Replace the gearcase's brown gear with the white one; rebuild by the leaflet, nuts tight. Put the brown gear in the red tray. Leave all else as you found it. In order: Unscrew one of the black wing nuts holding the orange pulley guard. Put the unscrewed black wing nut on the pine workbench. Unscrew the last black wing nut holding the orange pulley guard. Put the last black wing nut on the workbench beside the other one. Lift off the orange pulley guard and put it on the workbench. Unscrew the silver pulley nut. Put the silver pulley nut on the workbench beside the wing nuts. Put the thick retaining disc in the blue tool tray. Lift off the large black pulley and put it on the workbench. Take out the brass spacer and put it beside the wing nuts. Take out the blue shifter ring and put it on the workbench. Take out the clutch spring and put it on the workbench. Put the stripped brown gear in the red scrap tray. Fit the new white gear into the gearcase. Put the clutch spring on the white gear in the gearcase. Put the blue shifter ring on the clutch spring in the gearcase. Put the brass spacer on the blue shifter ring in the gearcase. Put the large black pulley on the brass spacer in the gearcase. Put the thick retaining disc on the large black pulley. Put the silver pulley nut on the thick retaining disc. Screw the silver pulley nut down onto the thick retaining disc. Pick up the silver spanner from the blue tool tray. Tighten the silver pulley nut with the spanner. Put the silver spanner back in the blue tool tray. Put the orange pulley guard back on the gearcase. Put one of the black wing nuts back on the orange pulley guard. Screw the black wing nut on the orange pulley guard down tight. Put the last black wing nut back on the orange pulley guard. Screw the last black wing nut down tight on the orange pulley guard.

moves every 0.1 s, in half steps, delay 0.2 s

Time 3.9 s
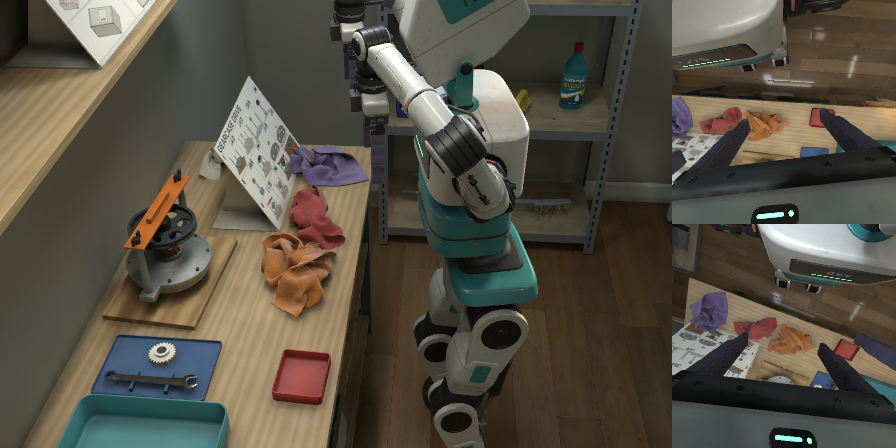C537 R496709648500600500512500401128e518665716 L508722591500600500513500401128e543672527

B500500567
B500500571
L502498501 B500500574
B500500577
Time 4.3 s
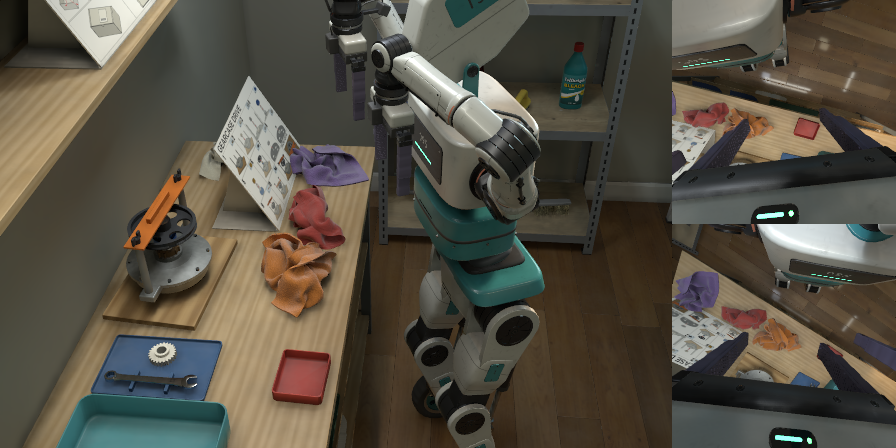C537 R495709632500600500532500405128e502665703 L518722579500600500532500405128e566672523

B500500579
B500500581
B500500582
B500500582
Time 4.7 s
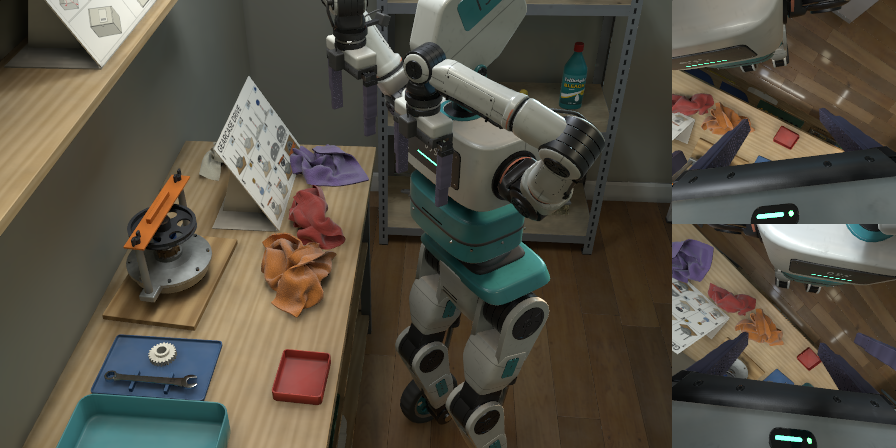C537 R497709614500600500554500416128e487665685 L533721568500600500554500416128e593672526

B500500582
B500500581
B500500579
L500500500 B500500577
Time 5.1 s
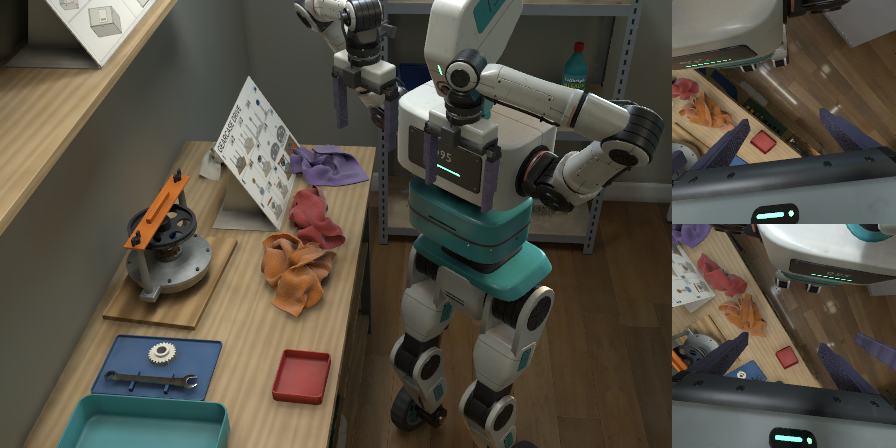C537 R505709596500600500574500432128e477665662 L551721560500600500574500432128e619672534

B500500574
B500500570
B500500566
B500500562
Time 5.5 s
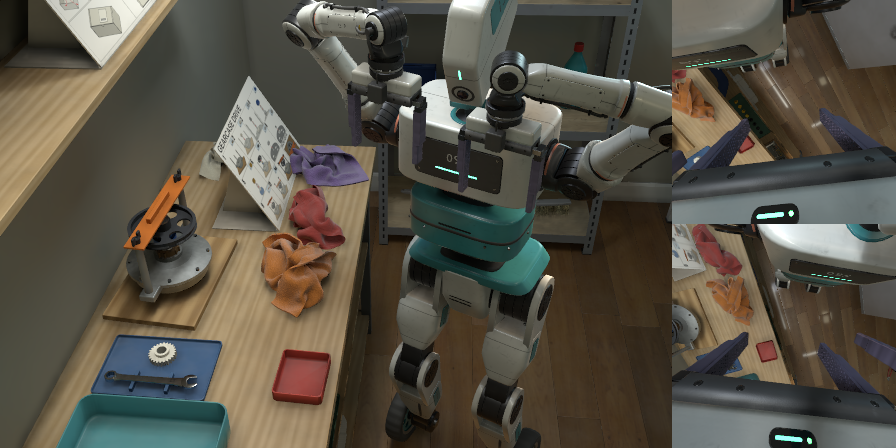C537 R515709582500600500587500451128e473665640 L568721558500600500587500451128e641672548

B500500556
B500500550
B500500545
B500500539
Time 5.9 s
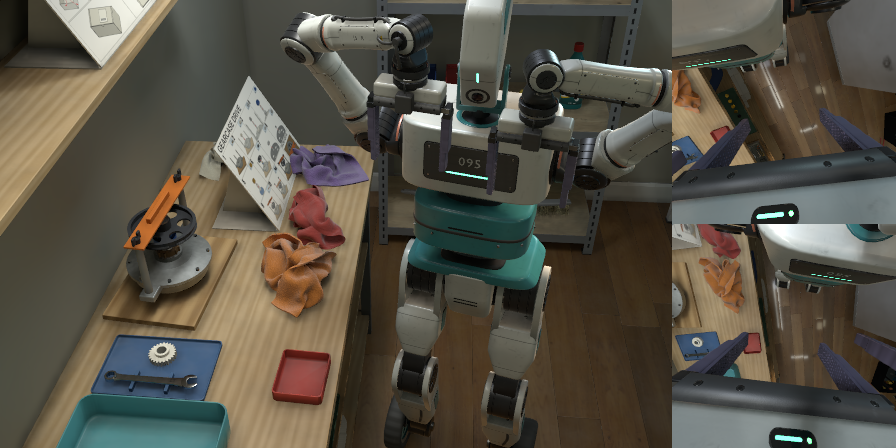C537 R525709573500600500594500467128e474665622 L582721558500600500594500467128e655672562

B500500532
B500500524
R498500500 L498500500 B500500517
B500500510
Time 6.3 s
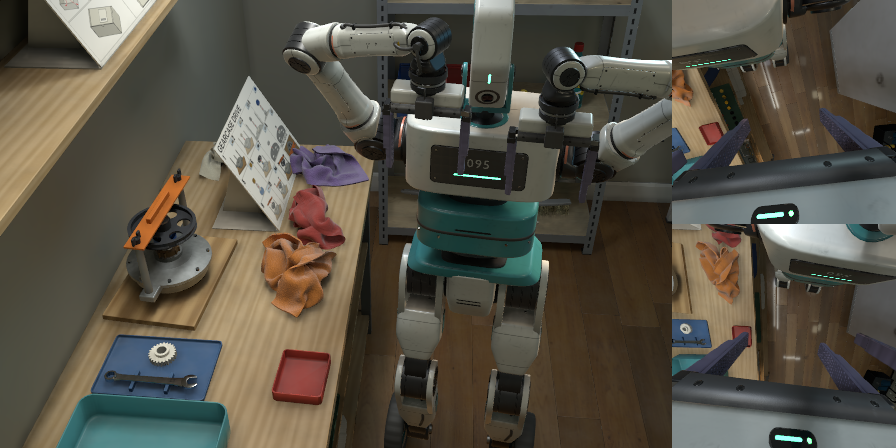C537 R532709569500600500597500477128e475665613 L589721560500600500597500477128e662672571

B501500504
B508500500
B520500500
B532500500
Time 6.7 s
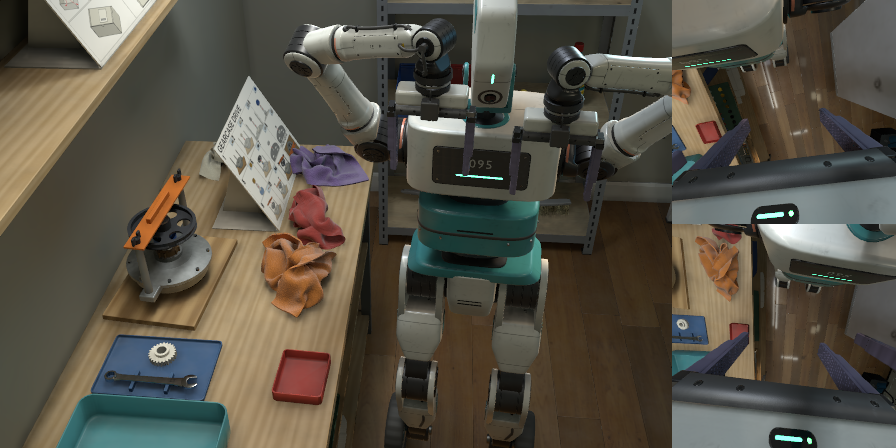C537 R533709567500600500598500479128e475665610 L590721560500600500598500479128e662672571

B542500500
B551500500
B558500501
B562500501
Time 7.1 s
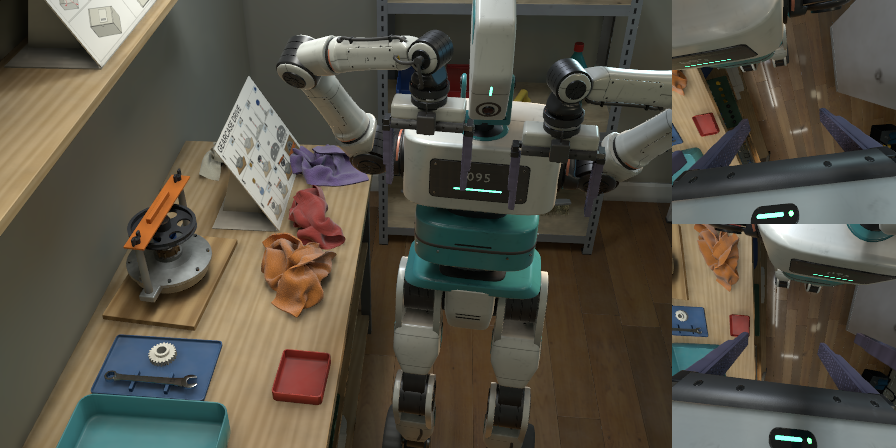C537 R529709550500600500598500478128e471665593 L587721542500600500598500479128e659672554

B563500501
B562500500
B558500500
B553500500
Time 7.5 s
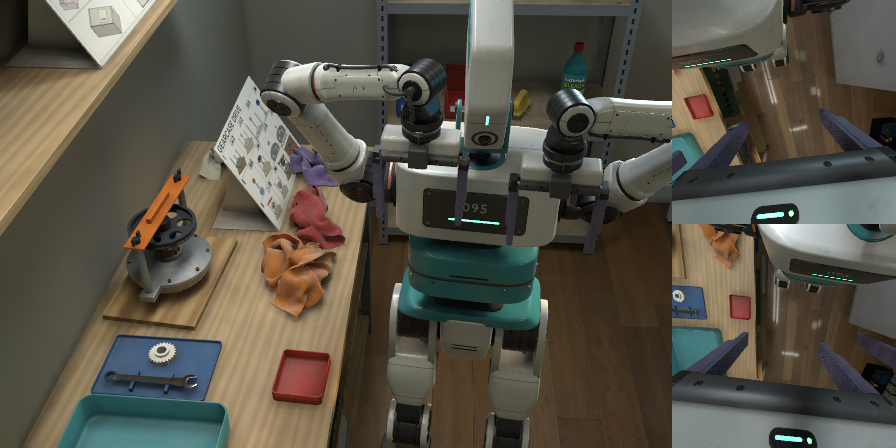C537 R523710522500600500598500479128e466665565 L581721515500600500598500479128e653672527

B546500501
B536500501
L500500502 B525500500
B513500500
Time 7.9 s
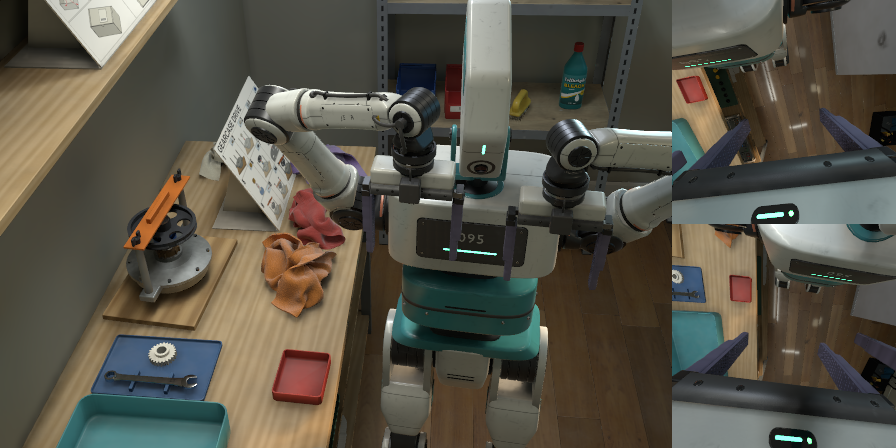C537 R518710501500600500598500479128e461665545 L576722494500600500598500479128e648672507

B503500497
B499500489
B499500477
R498500498 B500500465
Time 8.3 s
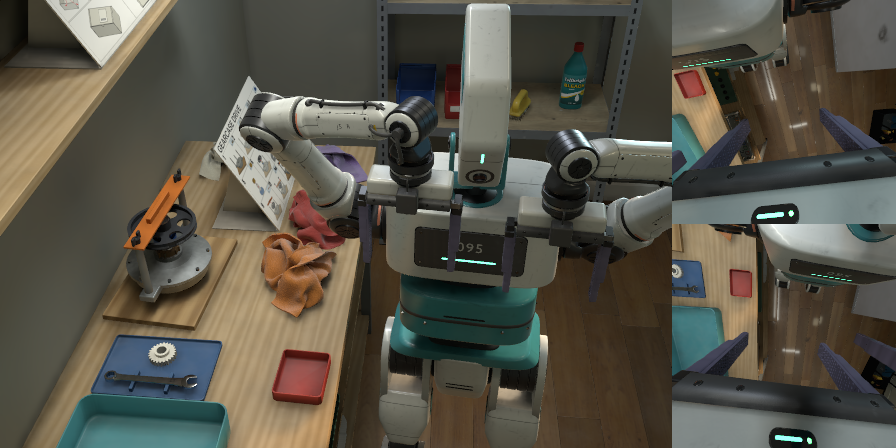C537 R517709500500600500597500478128e460665543 L575722491500600500597500478128e647672502

B501500454
R498500500 L498500500 B501500445
R498500502 B500500437
B500500431
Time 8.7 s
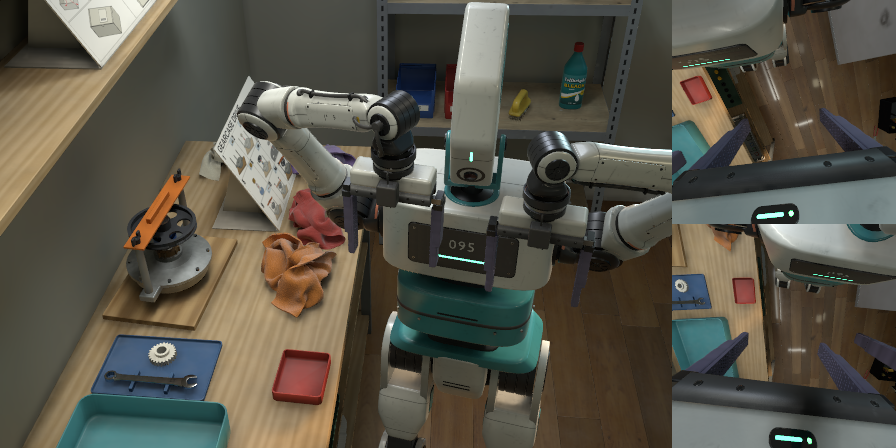C537 R508709505500600500594500465128e458665556 L565722489500600500594500465128e638672491

B500500427
B500500424
B500500424
B500500426
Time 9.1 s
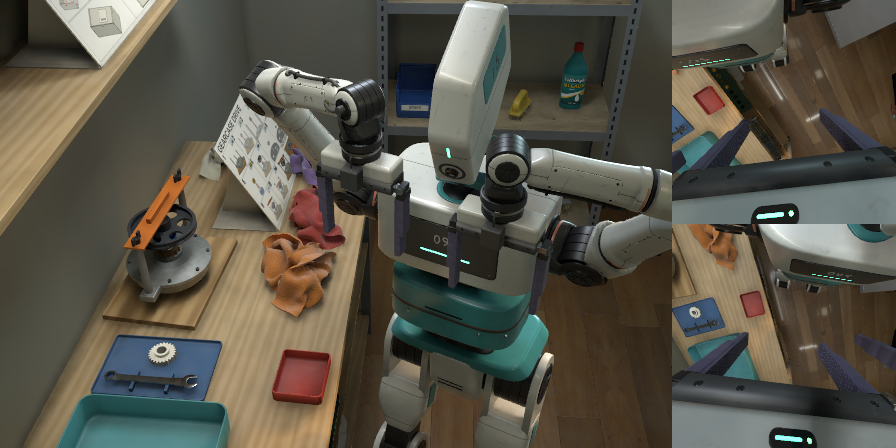C537 R496709518500600500583500445128e458665578 L547722489500600500583500445128e619672475

B500500431
L500500500 B500500436
B500500444
B500500453
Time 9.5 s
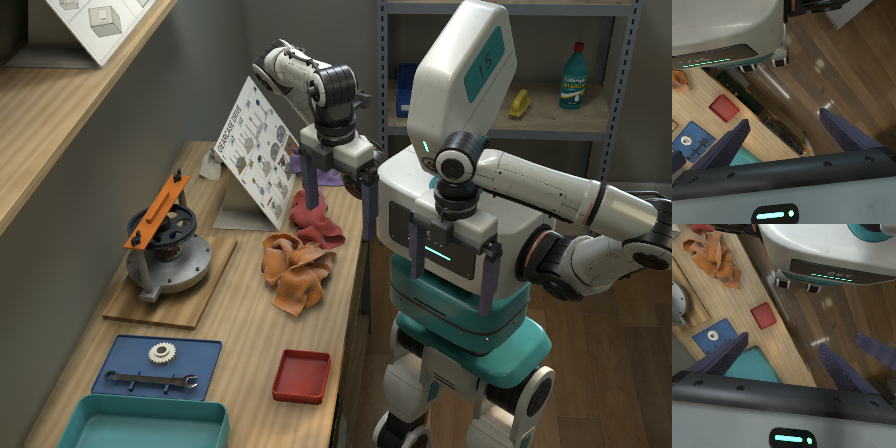C537 R487709532500600500570500428128e464665599 L531722493500600500570500428128e598672463

B500500463
B500500474
L501500499 B500500487
R501500499
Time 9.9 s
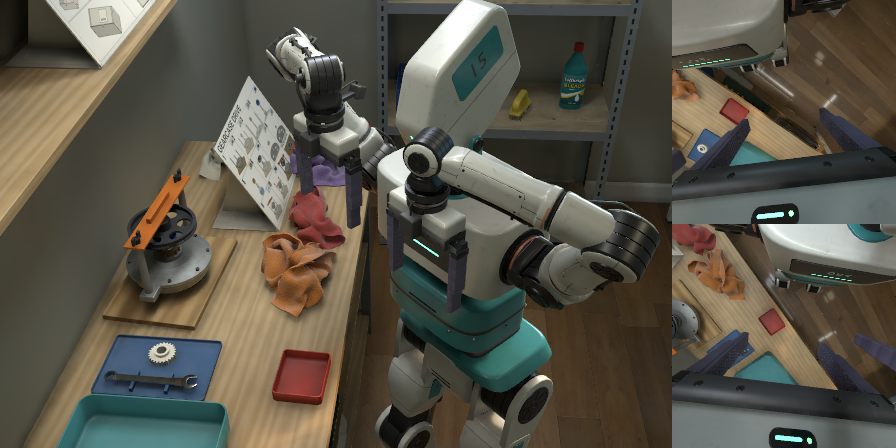C537 R484709540500600500561500420128e468665610 L523721497500600500561500420128e586672459

hold
hold
hold
hold
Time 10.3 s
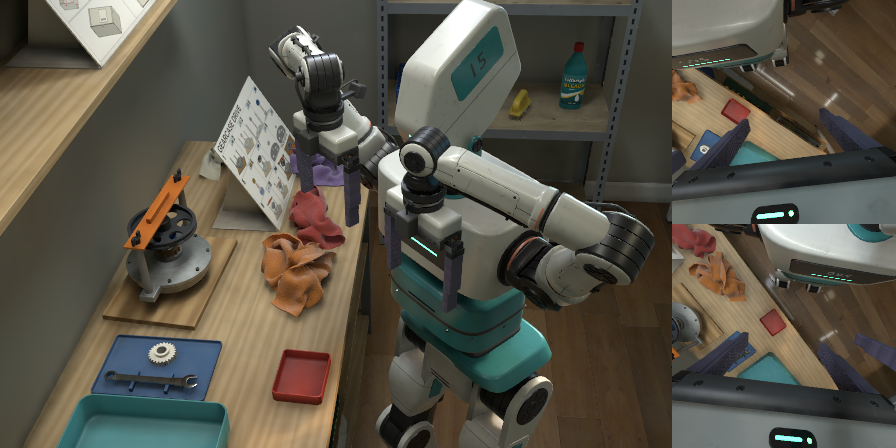C537 R484709540500600500560500420128e469665610 L523722496500600500560500420128e585672459

E492503
E468513
E435527
E403540
E383548
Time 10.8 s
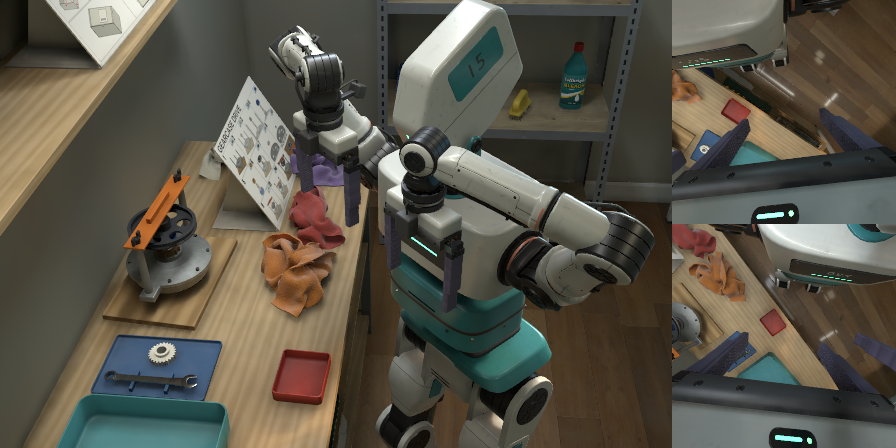C537 R484709540500600500560500420128e469665610 L523722496500600500560500420128e585672459

E380549
E395543
E426531
hold
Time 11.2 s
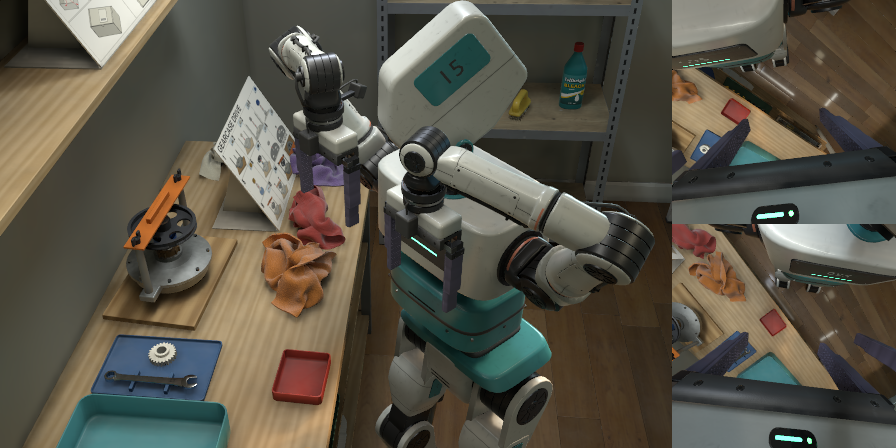C537 R484709540500600500560500420128e469665610 L523722496500600500560500420128e585672459

hold
hold
hold
hold
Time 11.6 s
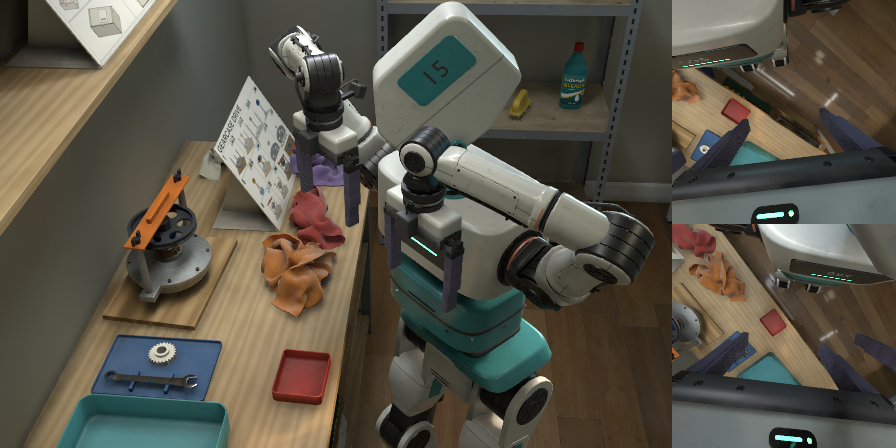C537 R484709540500600500560500420128e469665610 L523721496500600500560500420128e585672459

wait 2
R482508510500508500460e482512508
R458518521500518500460e464526521
R435530533500526498460
R421536542500534500500
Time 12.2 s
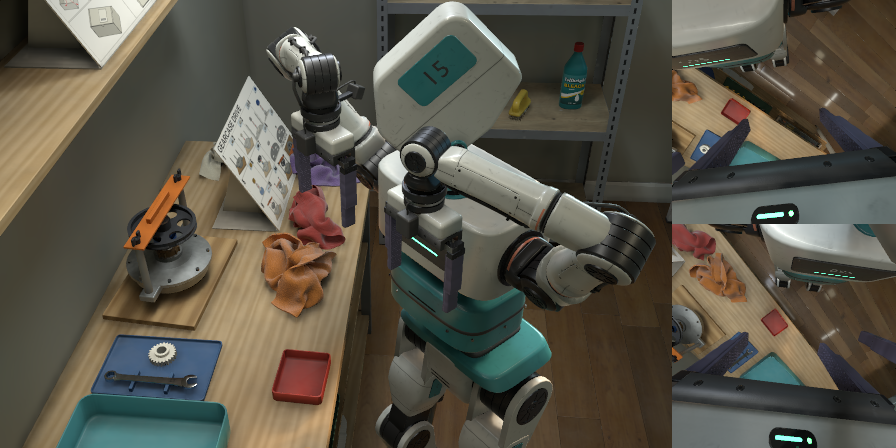C537 R480711542500600500555500416128e465668612 L523721496500600500560500420128e585672459

R415538544500538500500
R415538544500538500460e479532550
R413540546502536502460e483532548
R413538546502536502460e483534542
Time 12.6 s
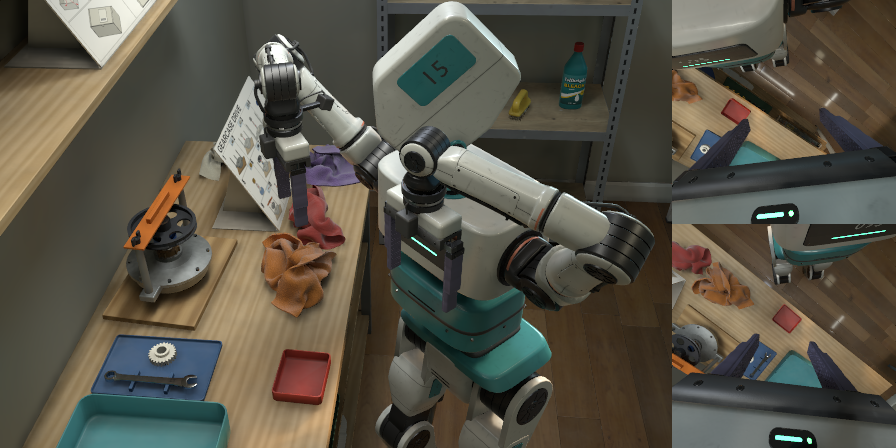C537 R462720552501600499530499405088e458676624 L523721497500600500560500420128e585672459

R413538544500538502460e483534538
R413538544500538502461e487534536
R413540546500538502500e487534532
R413540546500538500500e489532528
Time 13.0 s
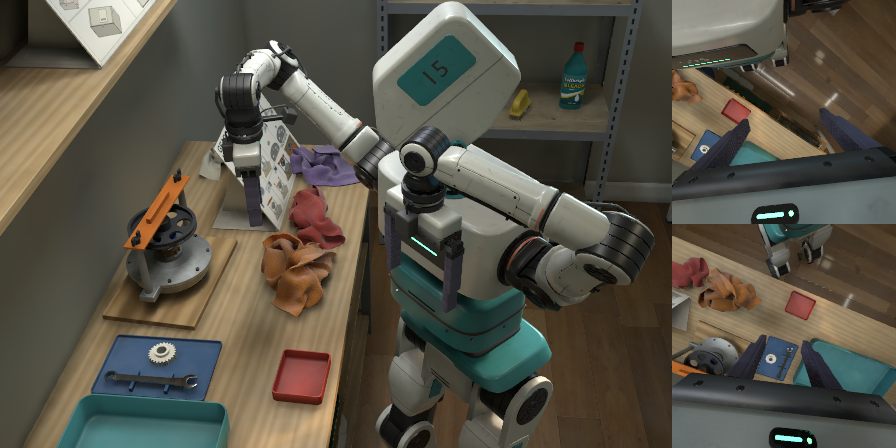C537 R442728562500600499501499400047e454683633 L523722497500600500560500420128e585672459

R413538544502538500500
R413538544502538502500
R413538544500536502500
R413538544500536502500
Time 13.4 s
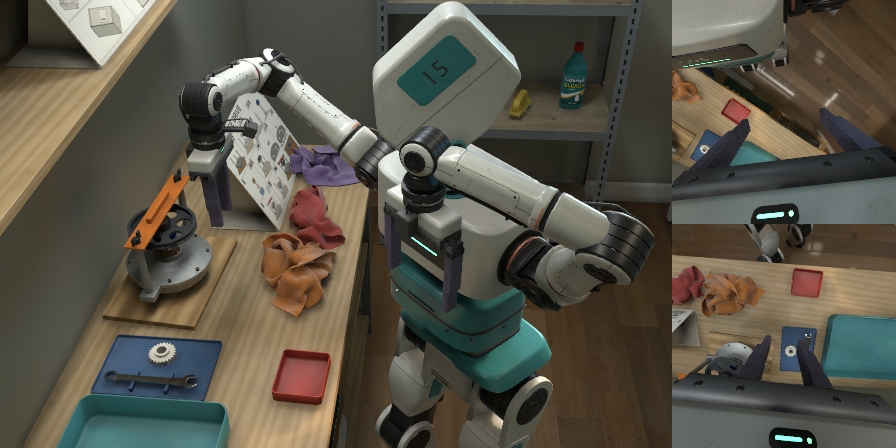C537 R423737572501600500472500404047e452691638 L523722496500600500560500420128e585672459

R413538546502538502500
R413538544502538502500
R413540544500538502500
R413540544500538502500
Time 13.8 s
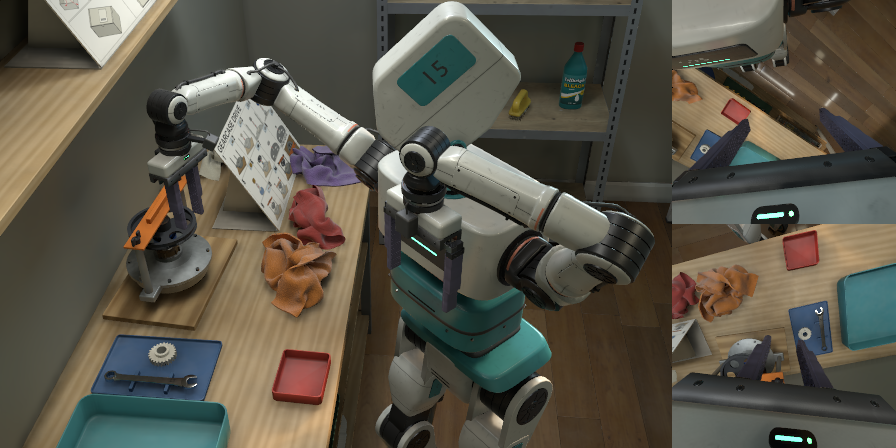C537 R404746582501600500446501416047e448696639 L523721497500600500560500420128e585672459

R413538544500538502500e478526482
R413536542500536502500e476530476
R415538542500536502500e477522468
R419536538500534504500
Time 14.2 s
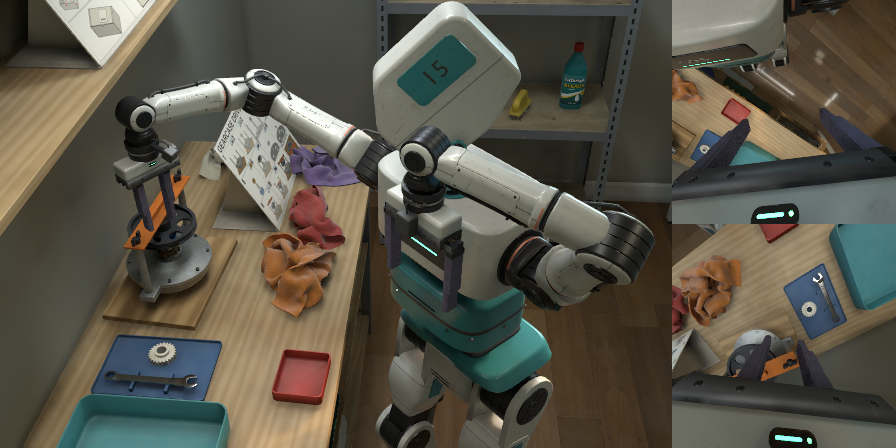C537 R385754592501600500424501435047e444702635 L523721497500600500560500420128e585672459

R437526529502526504500
R456516517500518502500
R478506506500508502500
R492502500
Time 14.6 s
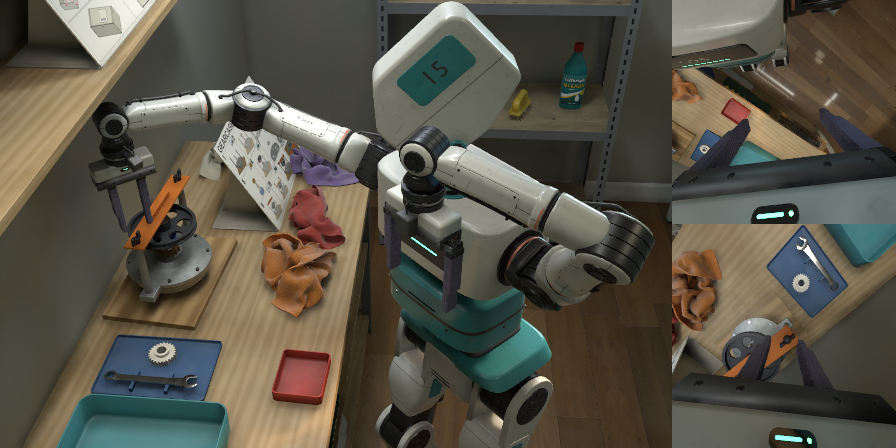C537 R371761599501600500412501452047e439705626 L523721496500600500560500420128e585672459

hold
hold
hold
hold
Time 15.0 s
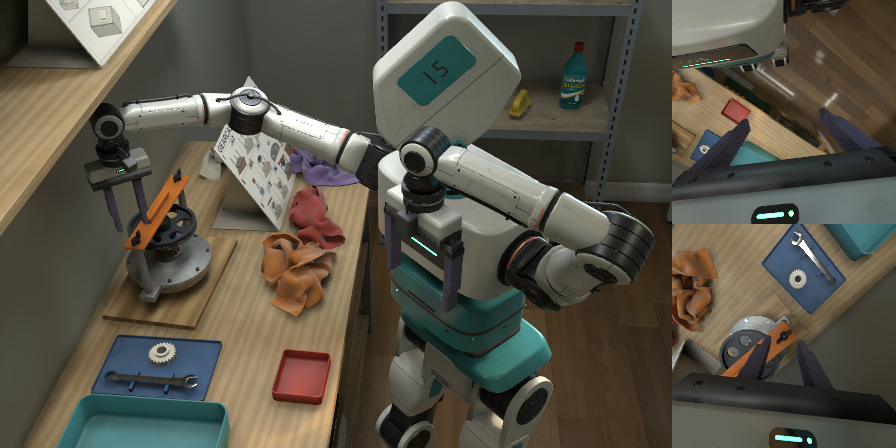C537 R370761599500600500412500453047e439705626 L523721496500600500560500420128e585672459

R502514514
R503530528
R503536526
R504532512
R514518476
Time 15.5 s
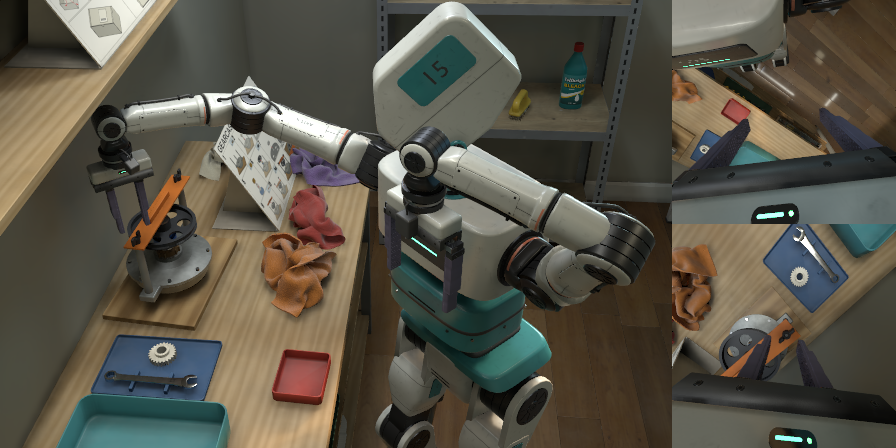C537 R370765603500600500412500453047e440708630 L523721497500600500560500420128e585672459

R529506449
R547498461
R558498491
R543498531
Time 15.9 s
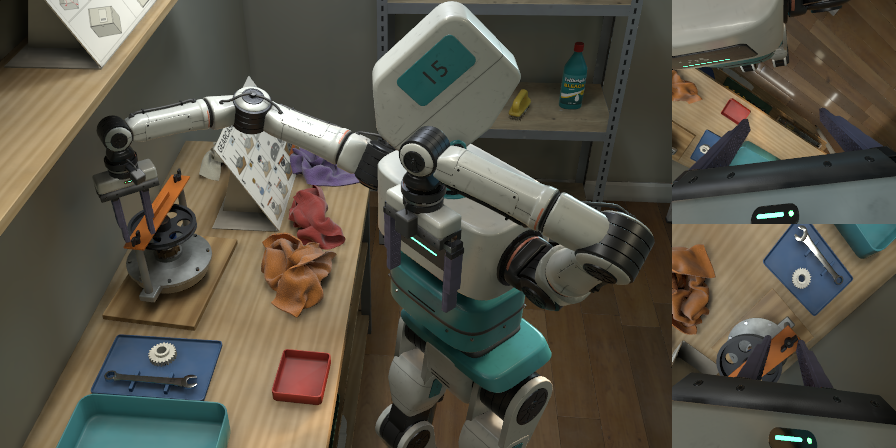C537 R375769597500600500412500452047e441708634 L523722496500600500560500420128e585672459

R517498560
R481500562
R451502547
R444502505
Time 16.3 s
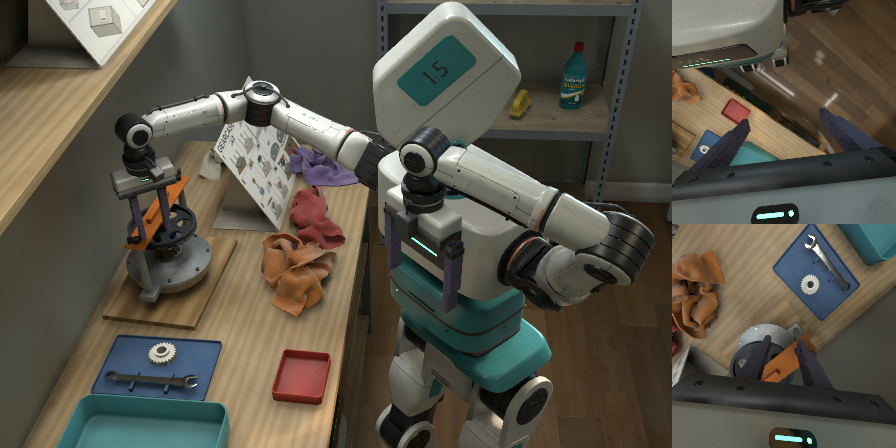C537 R381768604499600500412499452047e445711643 L523722496500600500560500420128e585672459

R455500465
R487500442
R521500436
R547498457
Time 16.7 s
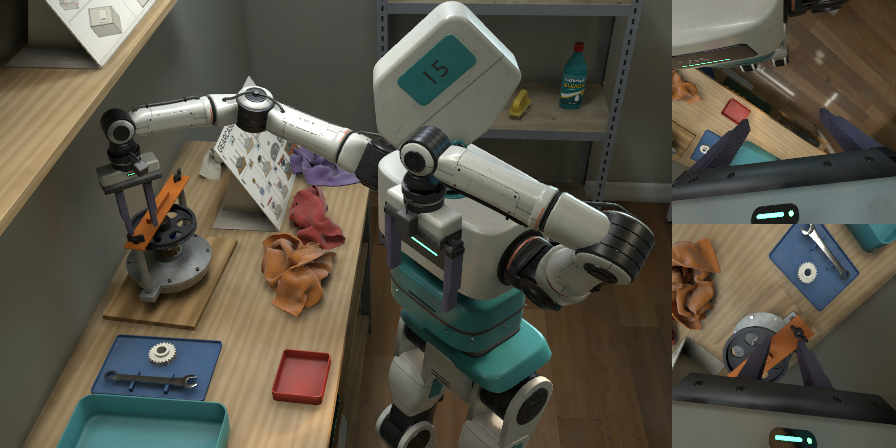C537 R372769604501600500412501453047e440710632 L523721497500600500560500420128e585672459

R556496493e523498552
R541498535
R515500562
R477500560
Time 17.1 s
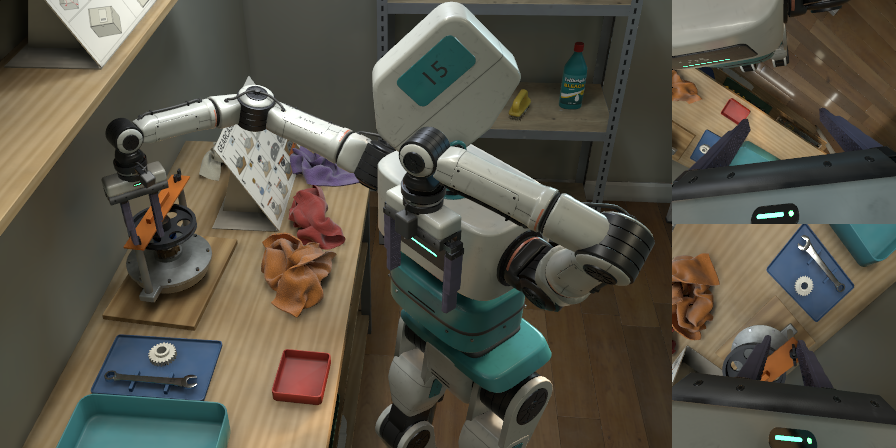C537 R380768598499600500412499452047e444710641 L523722496500600500560500420128e585672459

R449500543
R446502499
R459500463
R491500442
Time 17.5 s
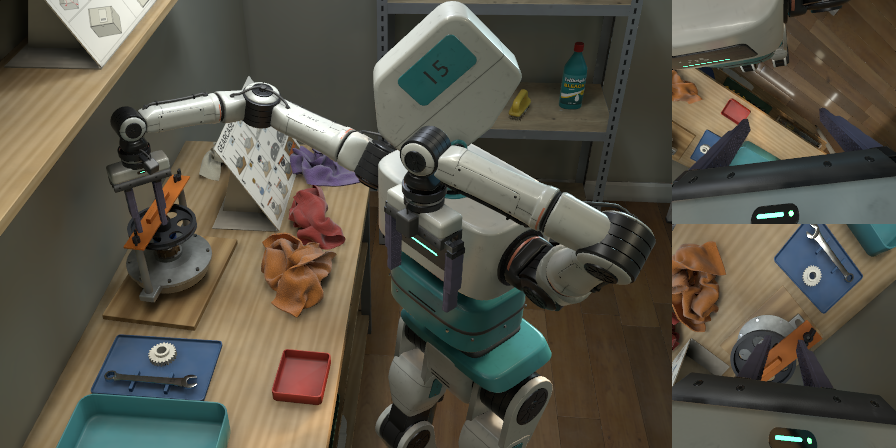C537 R375768608500600499412500452047e442710637 L523721497500600500560500420128e585672459

R523500438e502490496
R549500459e515492530
R558498497e523502556
R539498537e523514558
